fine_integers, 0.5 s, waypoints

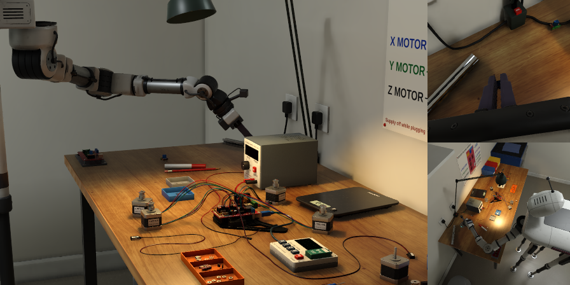R 916 40 69, 64 -15 -76, -23 -97 1, 8. Base. Camera 88 -2060 548, 31 93 -21, 95 -32 0
91649,4043,6895,28498,-3238,10585,788,0,0,0

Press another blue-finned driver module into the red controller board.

75809,14722,11943,30237,6118,10596,0,-9,-7,1
